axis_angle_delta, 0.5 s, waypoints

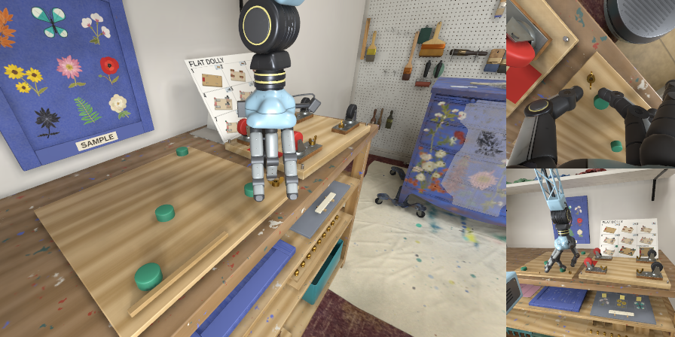R 553 -133 60, 1 -1 -100, -49 87 -1, 26, tips 0 -25 175, 30 124 157, 0 24 178, -30 119 162. Base. Camera 357 304 321, 42 -77 -48, -89 -46 -4

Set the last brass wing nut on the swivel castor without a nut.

position: 0.0 0.0 -2.0; rotation: 0.26 0.38 -0.89 0.8; gripper: 1.8; thumb: 0.0 0.4 0.0; index: 0.0 0.0 0.1; middle: 0.0 -0.4 0.0; ring: 0.0 0.6 -0.6
base: 0.0 0.0 0.0
